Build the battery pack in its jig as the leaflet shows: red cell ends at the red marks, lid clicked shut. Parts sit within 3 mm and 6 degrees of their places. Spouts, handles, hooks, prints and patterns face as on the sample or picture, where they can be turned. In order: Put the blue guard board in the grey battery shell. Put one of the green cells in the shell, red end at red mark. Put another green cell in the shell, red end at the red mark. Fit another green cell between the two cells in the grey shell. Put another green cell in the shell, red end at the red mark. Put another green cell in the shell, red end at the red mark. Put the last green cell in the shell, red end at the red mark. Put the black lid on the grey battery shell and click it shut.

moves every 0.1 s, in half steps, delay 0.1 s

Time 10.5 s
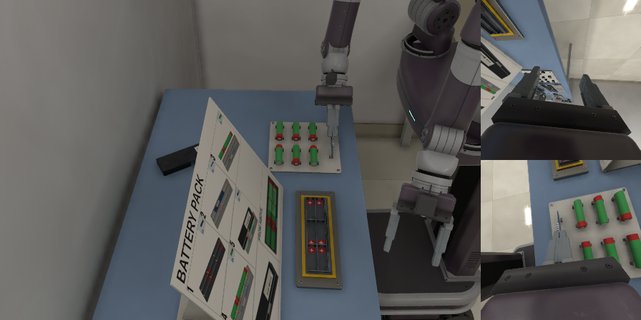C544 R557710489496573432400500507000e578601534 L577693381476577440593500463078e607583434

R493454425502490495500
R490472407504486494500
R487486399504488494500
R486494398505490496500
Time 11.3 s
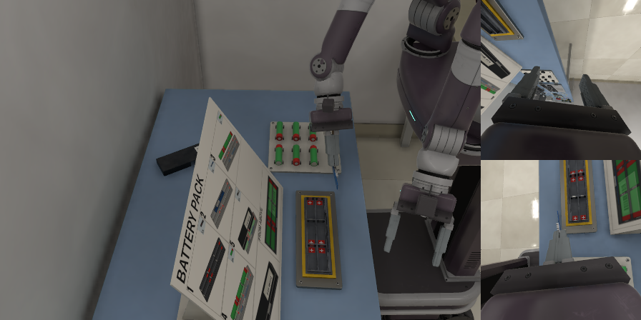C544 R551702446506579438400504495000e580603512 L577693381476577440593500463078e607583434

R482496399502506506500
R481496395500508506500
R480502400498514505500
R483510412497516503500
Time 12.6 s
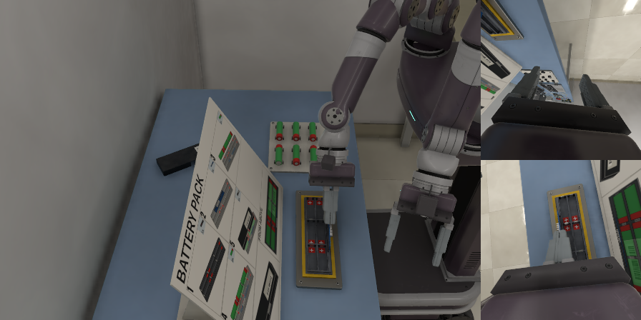C544 R545710416496579439400500507000e581619493 L577693381476577440593500463078e607583434

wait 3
R500502504
R498506505
R498506505
R501506502
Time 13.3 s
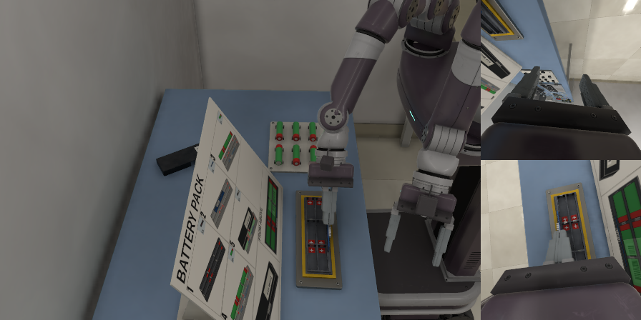C544 R544711417496579439400500507000e580620493 L577693381476577440593500463078e607583434

R503504501
R503504503
R503504503
R505502502
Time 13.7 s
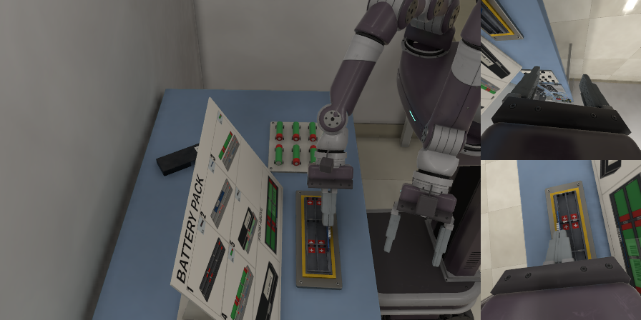C544 R545712417496579439400500507000e580621493 L577693381476577440593500463078e607583434

R504502500
R504502500
R504502498
R503500497
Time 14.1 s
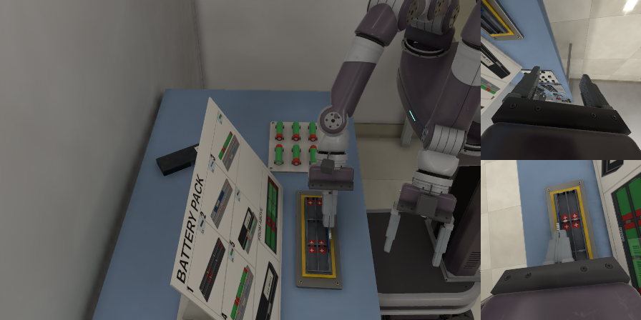C544 R545713416496579439400500507000e580621493 L577693381476577440593500463078e607583434

R503502497496498500500 L503498501
R502504499491498499500
R501506502489500500500
R501508502490500502500
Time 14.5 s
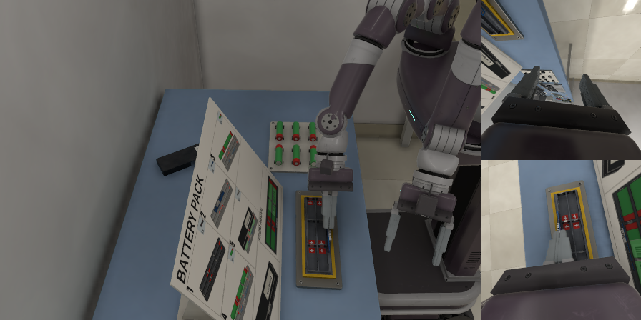C544 R545714416496576435400500506000e579623493 L577693381476577440593500463078e607583434

R501506502492500501500
hold
hold
R503500501500500500513
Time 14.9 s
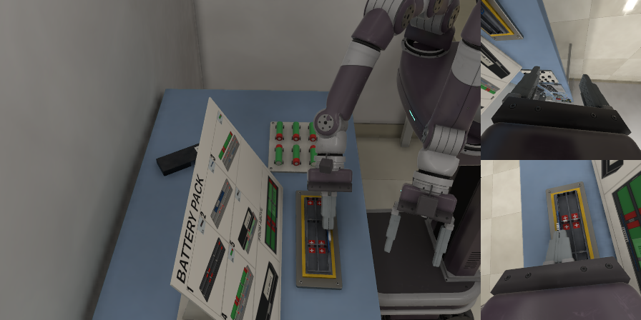C544 R545715416496573432400500506000e579624494 L578693381476577440593500463078e607583434

hold
hold
R502496504
R502482504
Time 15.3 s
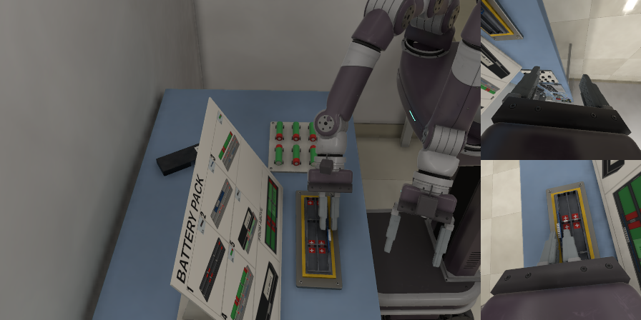C544 R545715416496573432400500506013e579624494 L577693381476577440593500463078e608583434

R500466504
R498440512
R497424523500502500540 L500498504
R489426552504508498540 L496498517500504500500
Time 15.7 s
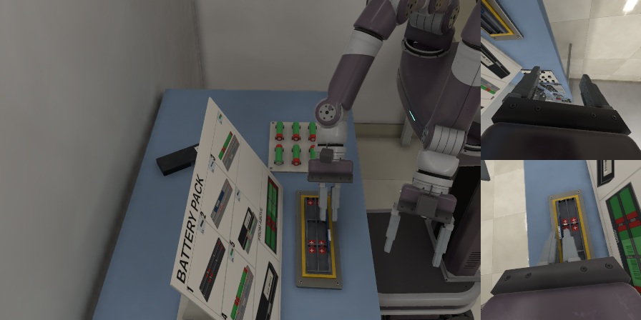C544 R544702420495573432400500508037e581615497 L577693382476577441593500462078e607583434

R480444577508516494540 L490500532500512500500
R476468594511522489526 L481504558500522500500
R474488604514526488500 L471508581500530500500
R466498607514528488500e499476524 L464510597501536502500e499504535
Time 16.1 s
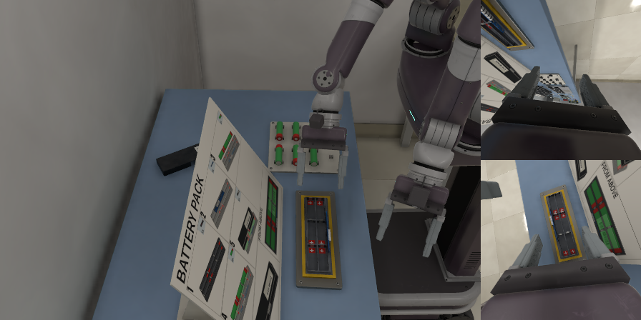C544 R539696437490578438403505522078e581603507 L573694392468577444587500450078e607583438

R458502604513530488500e486472540 L462510602501538502500
R450502599511532491500 L461510605500540500500e488506533
R441502593510532494500 L460512607502540499500e487508538
R433502588507534497500 L461512609503540501500e487508538
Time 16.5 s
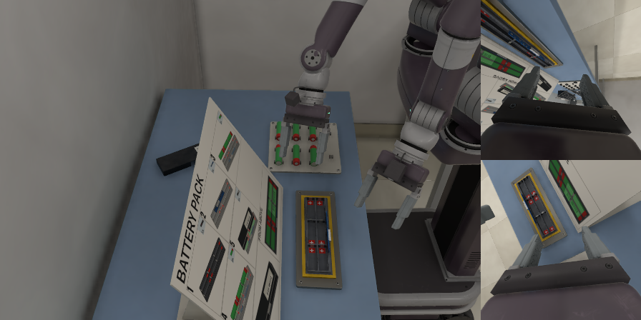C544 R528696457483584448410509543078e578599516 L564697414454577455569499428078e604585446

R426500582506534500500 L462510608503542501500
R419500577504532500500 L462510608501542502500
R415500572503532503500 L462510608501540502500
R409498568502532506500 L463510610502542499500
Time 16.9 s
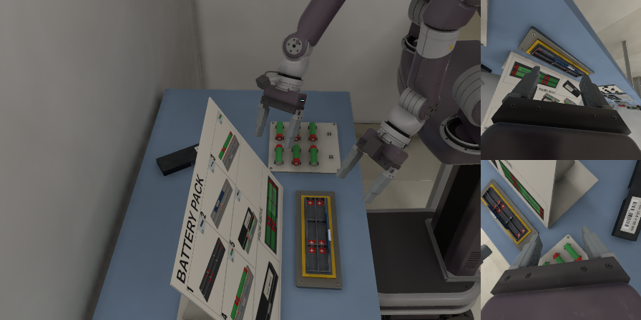C544 R511697473472585455423508563078e573600522 L556699437443576470546499411078e599587455

R410500565500530506500 L463510610502542499500
R409498563499530509500 L463512610503542501500
R407496564500528511500 L463512610503542501500
R407496562500528511500 L464514608502542499500
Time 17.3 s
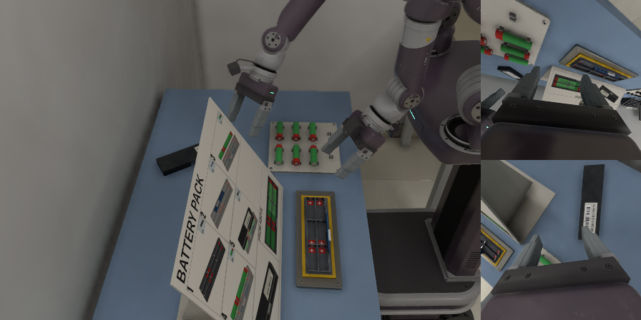C544 R491697486459583463438504578078e566605527 L547702460437576488518499402078e595589464

R407498562498528512500 L469516604502540499500
R409496561497528514500 L476518583503530501500
R409494561497528514500 L483518559503520501500
R416494558497526514500 L491516532502512499500
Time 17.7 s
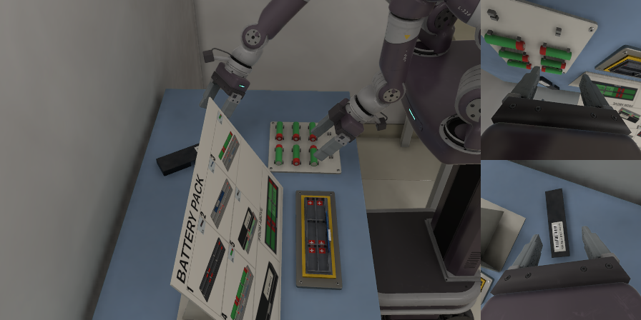C544 R471696498445579471454501589078e559612531 L542706478436576502496500400078e590594471

R424496553497522514500 L498514512
R442496539496516512500 L501510502
R464496523497510510500
R483496511
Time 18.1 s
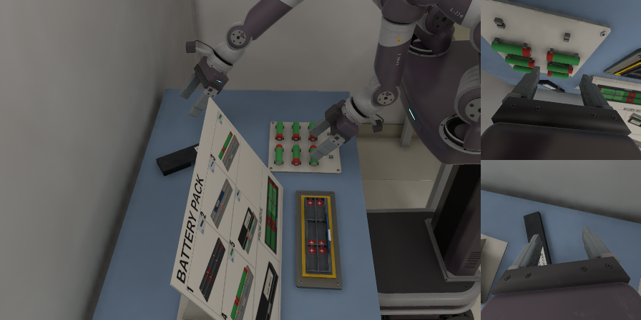C544 R458696507436573476465500594078e555619533 L541709479436577504494500400078e588596472

R495498504501502502500
hold
L502498499
hold
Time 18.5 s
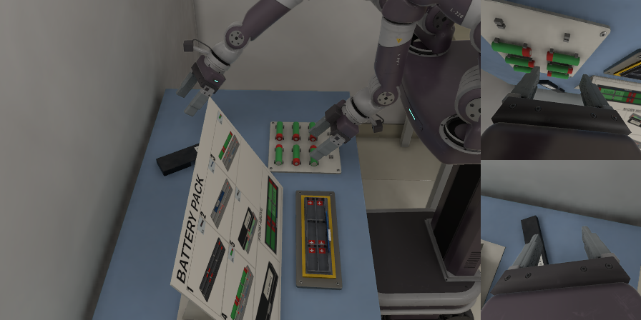C544 R458696507436573477466500594078e554620534 L541708479436577504494500400078e588596472

hold
R504498500
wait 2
R502496499
hold
